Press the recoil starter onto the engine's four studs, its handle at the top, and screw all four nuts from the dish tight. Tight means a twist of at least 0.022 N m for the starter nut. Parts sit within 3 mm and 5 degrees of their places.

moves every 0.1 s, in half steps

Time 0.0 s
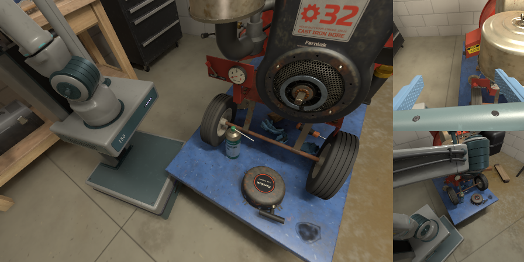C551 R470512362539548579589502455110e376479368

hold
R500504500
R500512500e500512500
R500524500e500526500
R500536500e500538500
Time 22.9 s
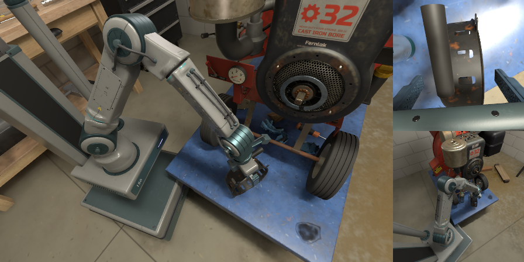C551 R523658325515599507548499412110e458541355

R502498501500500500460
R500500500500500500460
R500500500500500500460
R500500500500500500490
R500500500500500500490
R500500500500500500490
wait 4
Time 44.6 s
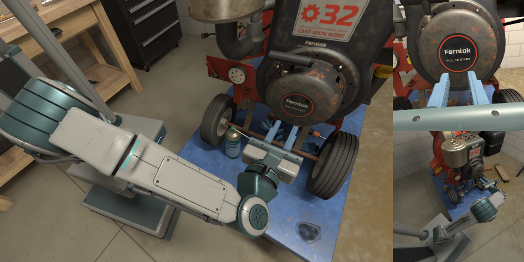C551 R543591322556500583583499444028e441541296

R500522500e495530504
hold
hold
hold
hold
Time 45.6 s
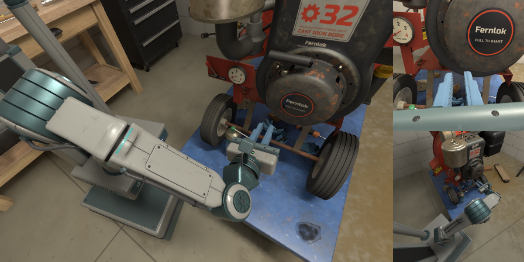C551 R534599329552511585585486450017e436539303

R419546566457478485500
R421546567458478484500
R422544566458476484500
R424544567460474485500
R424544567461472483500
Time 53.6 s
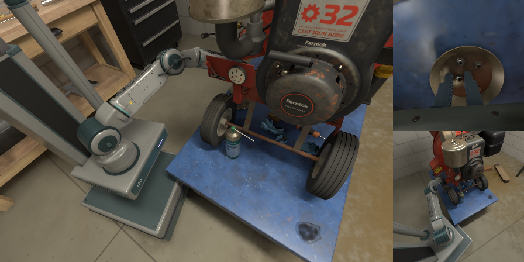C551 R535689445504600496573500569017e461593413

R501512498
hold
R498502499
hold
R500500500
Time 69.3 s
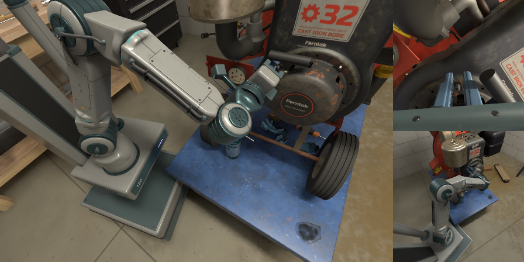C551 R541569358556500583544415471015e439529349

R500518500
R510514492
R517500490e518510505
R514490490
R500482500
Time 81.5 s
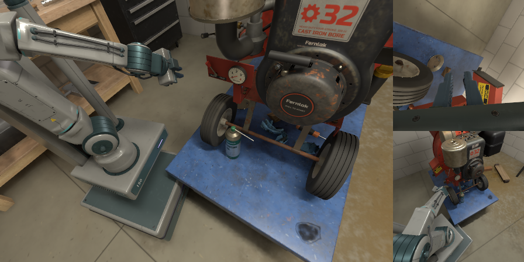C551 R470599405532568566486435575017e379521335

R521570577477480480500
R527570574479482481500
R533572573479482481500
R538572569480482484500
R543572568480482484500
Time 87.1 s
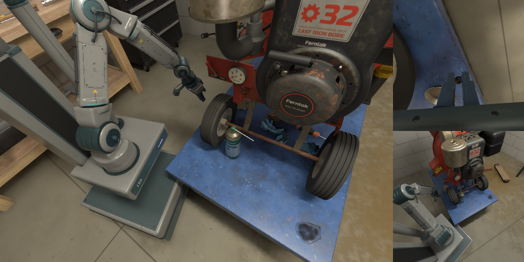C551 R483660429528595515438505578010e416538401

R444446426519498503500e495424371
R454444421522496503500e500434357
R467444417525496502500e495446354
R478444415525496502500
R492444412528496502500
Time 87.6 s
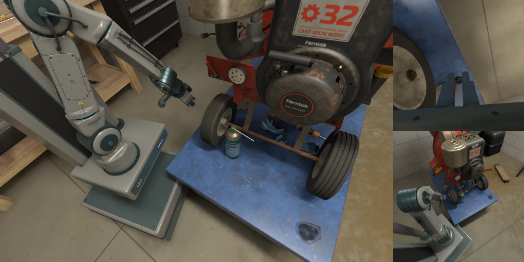C551 R473645407525590536436488576010e413522364

R503444413530496498500
R516444412529496496500
R528446413531496494500
R537450414532498492500
R547454416533500491500
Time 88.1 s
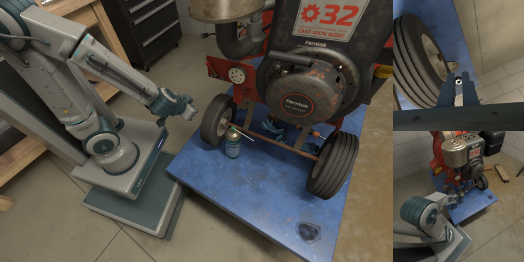C551 R480630384528574561433470568010e406519347

R556456417532502488500
R564458420532504488500
R569460423532504488500
R575464425532504485500
R581466427532506485500
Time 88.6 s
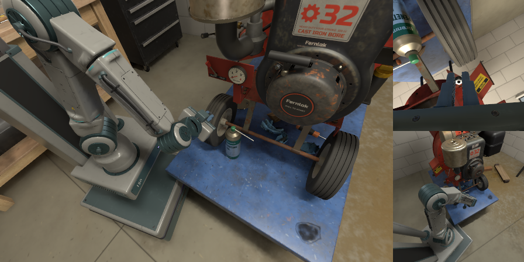C551 R497619362538549578430460559010e424523348

R584468429533508484500
R586470433531510482500
R590472435531510482500
R593472437531510482500e591556469
R596476437531512482500e584560465
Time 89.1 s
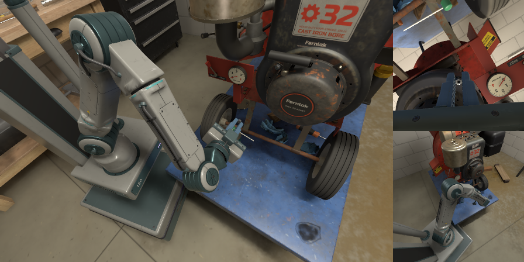C551 R521611344550519584428455553010e449535342

R596478439531512482500
R591480455530512484500
R574486501
R552492537
R527496535
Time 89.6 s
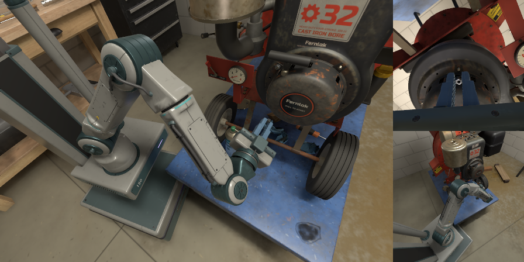C551 R539607341556500583427454550010e461545336

hold
hold
R501502503
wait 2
R502502501
hold
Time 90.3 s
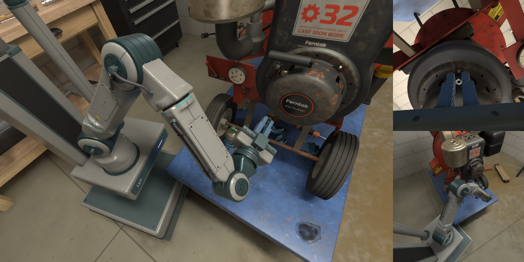C551 R540607341556501583427453550010e461545337

hold
hold
R517494518502504489500
R535488538503506481500
R536490543503504485500
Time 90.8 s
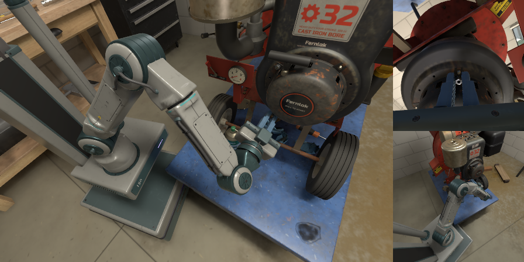C551 R545606347558494581425459551010e462546338

R527494535
R518496527
R512498515
R506500509
R503500507502500504500
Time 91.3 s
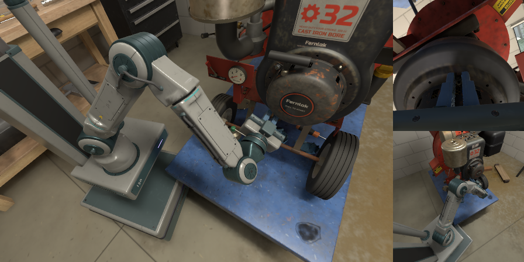C551 R548605351559494581425459551010e463546340

R503498507515500524500
R503498507528500541500
R503498507522500532500
R503500507510500514500
hold
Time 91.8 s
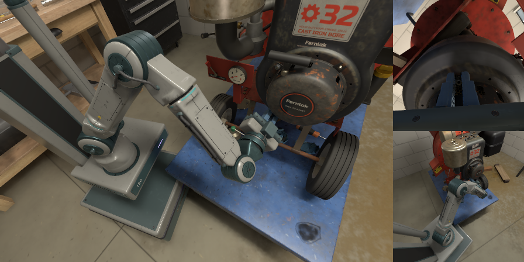C551 R548605351560495580436437544010e462545339

hold
R501500503
R497500498
R497500498
R498500496
hold
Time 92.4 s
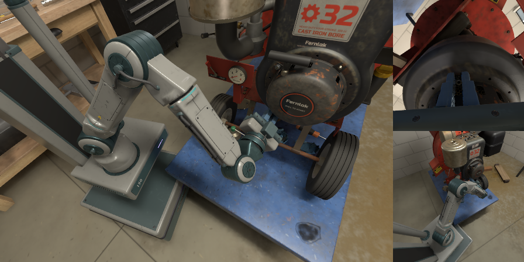C551 R548605351560495580436437544010e462545339

hold
R500500500495496504514
R501500503489492505505
R498498506486494493500
R494500508483498482500
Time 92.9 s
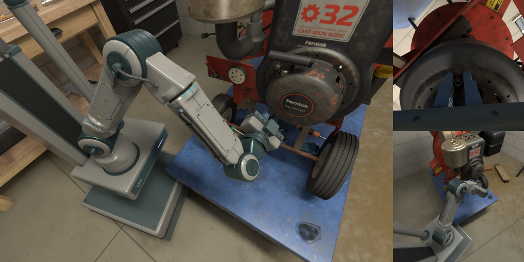C551 R548605352557500582433442546015e461545340

R489506509488500485500
R489514509
R499514502
R513514492
R515500488
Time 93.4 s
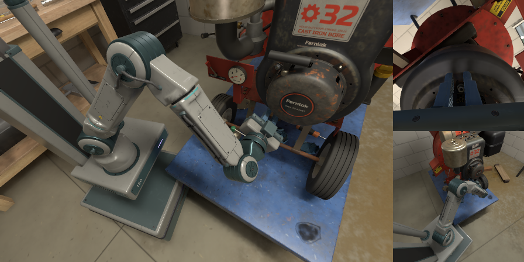C551 R548608352557500582430447548015e463546340

R510486492
R497480501
R491482506
R486500510500500500500
R489512509
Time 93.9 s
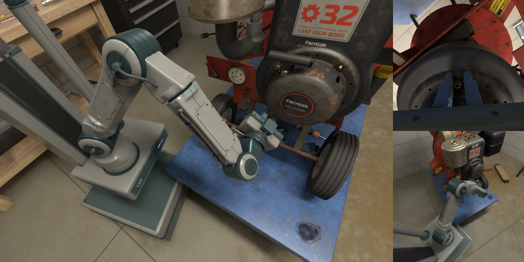C551 R547606353557500582430447549016e461544340

R498516503
R511514491
R515500488
R510486492
R499480502
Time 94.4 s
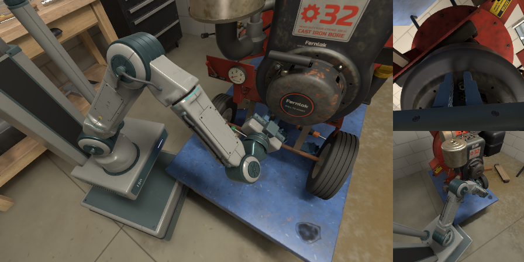C551 R548607352556500583430447548015e463546339

R491480506e488486511
R486500510
R489512509
R498514503
R512514493
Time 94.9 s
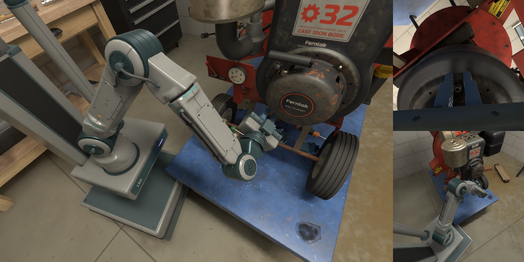C551 R547607353557500582430447548015e462545341

R517502490
R510486492
R497480501
R489480505
R487500508
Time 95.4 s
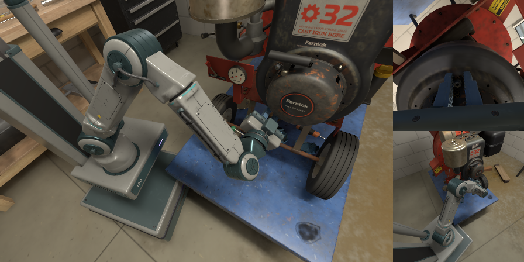C551 R548605353557500582430447548016e461544340

R489512509
R498516503
R510514492
R515500488
R510486492
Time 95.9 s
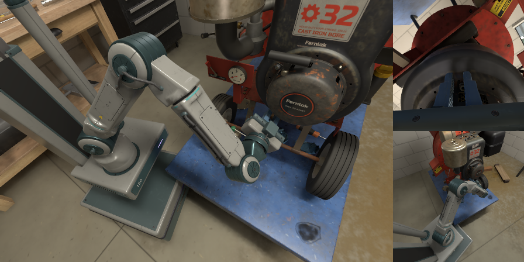C551 R548608352556500583430447548015e463546340

R500480500
R491480506
R486500510
R487512508
R497514501
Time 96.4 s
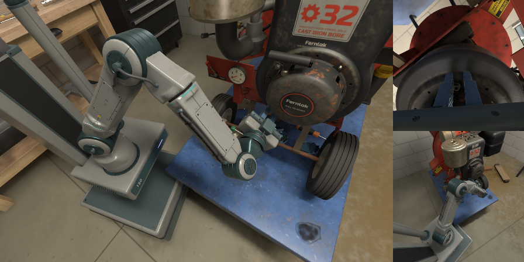C551 R546607353557500582430447548015e461544340

R512514493
R517502490
R510486492
R497480501
R490478508e487486513
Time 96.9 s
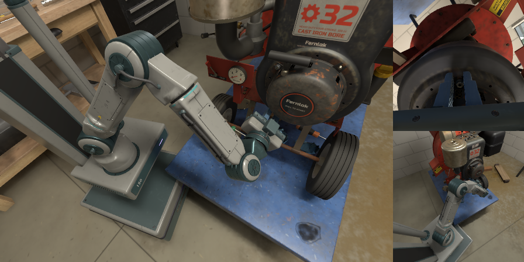C551 R548605352556500583430447548015e462545339

R486498510
R489512509
R498514503
R512516493
hold
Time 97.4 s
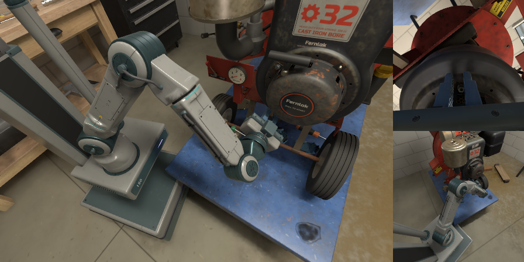C551 R548608353557500582430447548015e463546340

R502504497
hold
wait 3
R501498498
hold
hold
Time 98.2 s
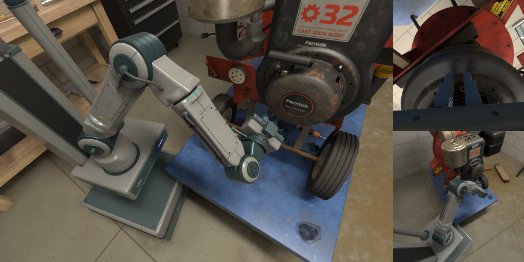C551 R548608352557500582430447548015e463546340

hold
R505490496
R506480494
R497480501
R492480504
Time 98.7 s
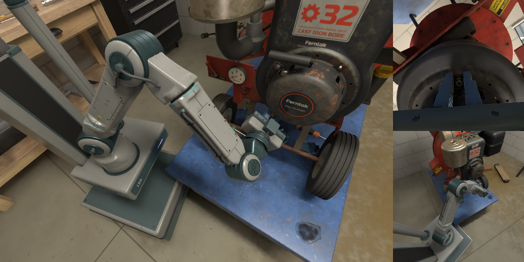C551 R548605352556500583430447548015e462545340

R486500510
R489512509
R498516503
R509512494
R515500488
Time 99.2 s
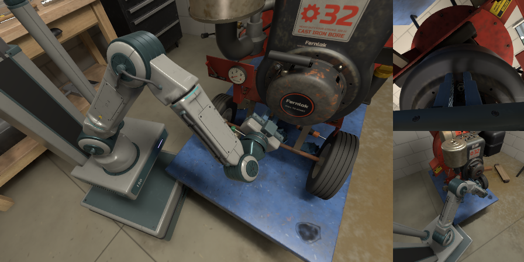C551 R548608352557500582430447548015e463546340

R510486492
R500480500
R492482504
R486500510
R489512509
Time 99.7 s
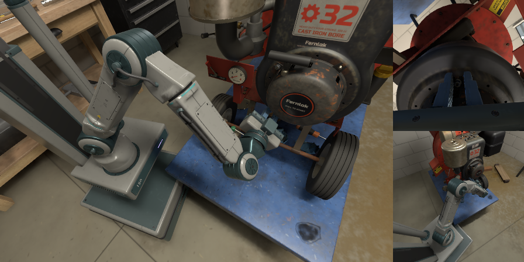C551 R548605353557500582430447549016e461544340

R498516503
R509512494
R515500488
R512486493
R500480500
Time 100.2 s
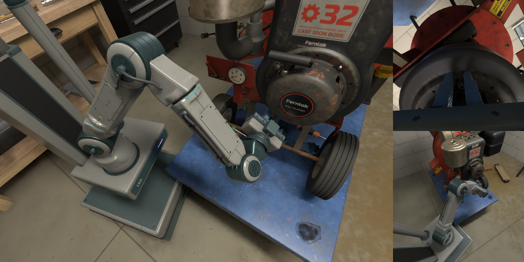C551 R548607352556501583430447548016e463546339

R491480506
R486500510
R489512509e503502509
R498516503
R511512495
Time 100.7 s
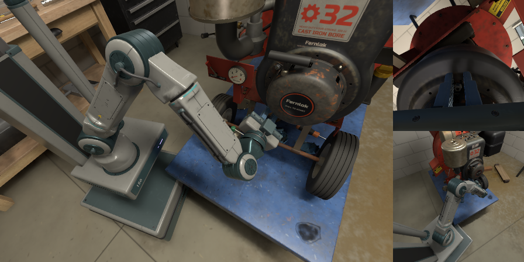C551 R547607353557500582430447548015e462545341

R515500488
R510486492
R500480500
R492482504
R486500510
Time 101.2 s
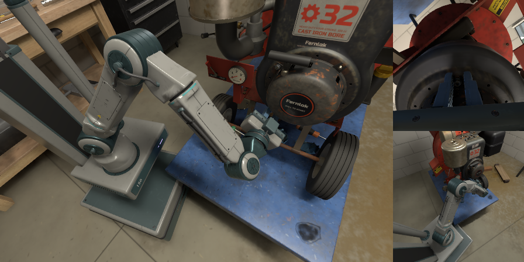C551 R548605353557500582430447548016e461544340

R487512508
R498514503
R512512493
R515500488
R510486492
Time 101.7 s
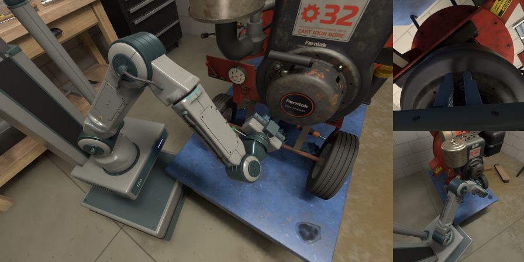C551 R549608352556500583430447548015e463546340

R500480500
R492482504
R486500510
R487512508
R496516502
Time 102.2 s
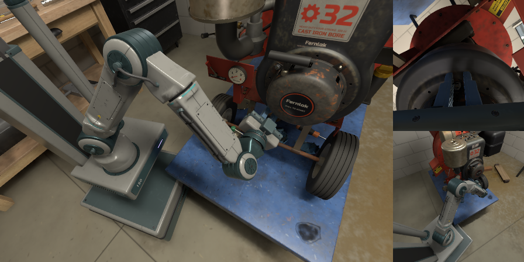C551 R547607354557500582430447548015e461544340

R509512494
R517500490
R512486493
R500480500
R492480504
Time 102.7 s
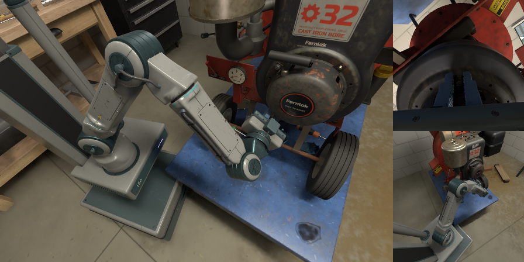C551 R548605353556500583430447548015e462545340

R486500510
R487512508
R498516503e511512505
R509514494
R512510493
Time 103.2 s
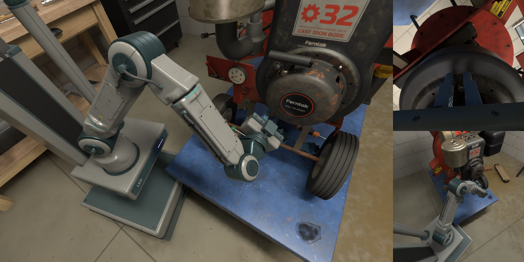C551 R548608353557500582430447548015e463546341

hold
R500500500
hold
R500498500
R505490496
R508482496
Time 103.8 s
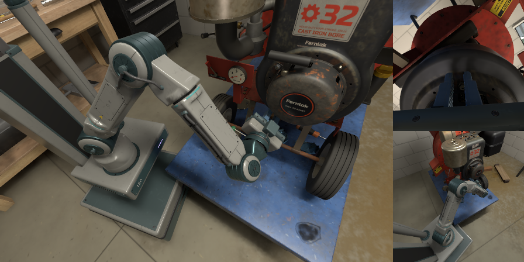C551 R549608353556500583430447548015e463546340

R500480500
R492482504
R486500510
R489512509
R498516503
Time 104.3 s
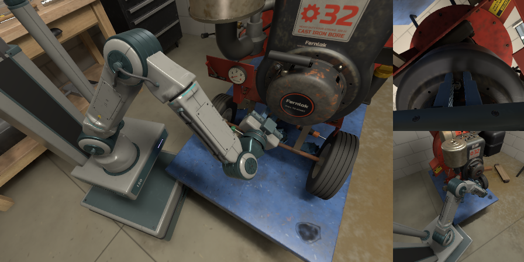C551 R547607354557500582430447548015e461544341

R509514494
R515500488
R512486493
R500480500
R491480506
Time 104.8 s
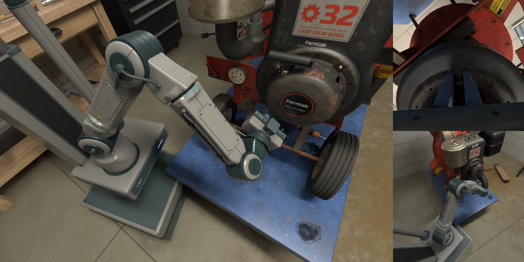C551 R549605353556500583430447548015e462545340

R486500510
R489512509
R498514503
R510512492
R515502488
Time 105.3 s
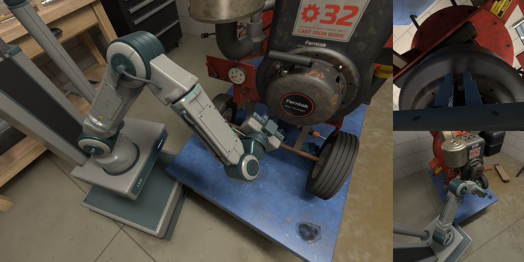C551 R549608353557500582430447548015e463546340

R512486493
R499480502
R491478506
R486500510e495492511
R489512509
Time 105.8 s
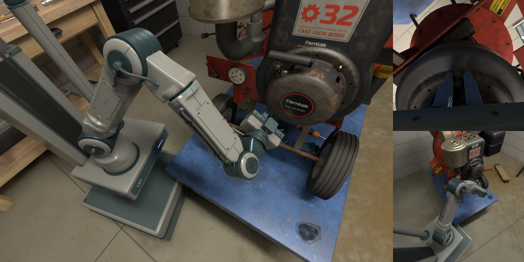C551 R548605353557500582430447549016e461544341

R498516503
R510512492
R515500488
R510486492
R500480500
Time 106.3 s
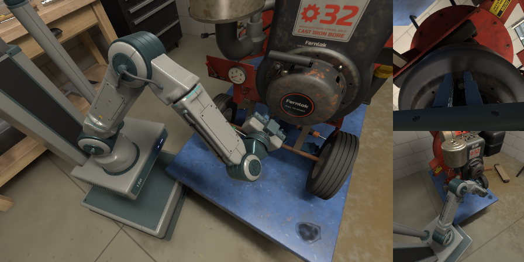C551 R549606353556500583430447548015e463546340

R492482504
R486498510
R486512510
R497514505
R510512492
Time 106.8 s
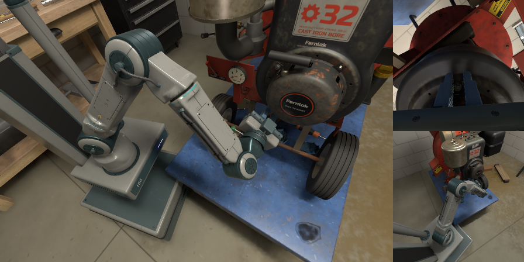C551 R547607354557500582430447548015e462545341

R515502488
R510486492
R500480500
R491476506
R487486508
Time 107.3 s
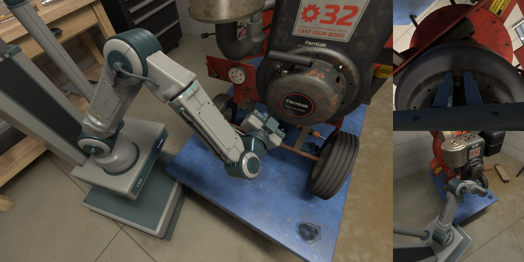C551 R548605353556501583430447548016e461544340

R489510509501500498500
R494512506497498493500
R504506498492498487500
R511496491490500483500
R510486492491500484500
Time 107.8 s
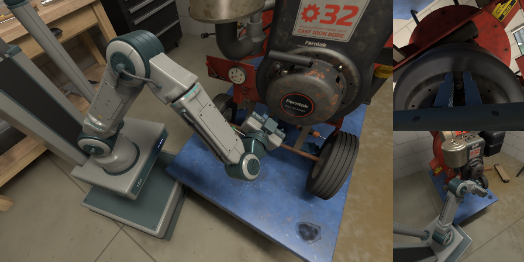C551 R549606353556500583425457551015e462545340

R506486494494500491500
hold
hold
R500500500500500500494
hold
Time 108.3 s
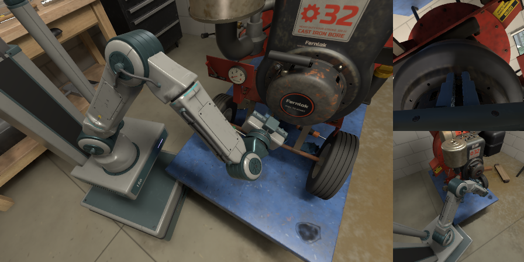C551 R549605352556500583424460552010e462545340

R500498500500500500496
hold
R500498500500500500496
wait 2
R499498502519500525500e501500503
R499498502534502547500
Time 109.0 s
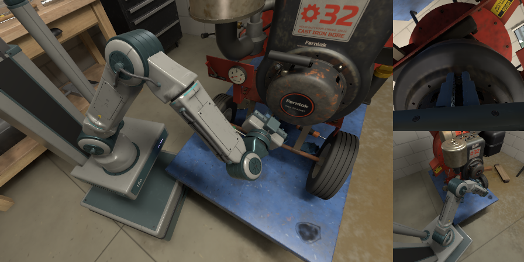C551 R549605353556500583430447548011e462545340

R499498502526500537500
hold
hold
hold
R500500500500500500515
R500500500500500500505
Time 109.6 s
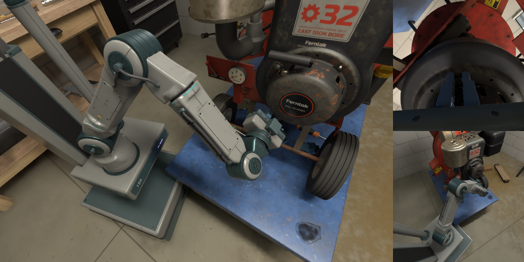C551 R549604353556500583436436543011e462545340

hold
hold
R494502494
R485504483499500497500
R469506464496500495500
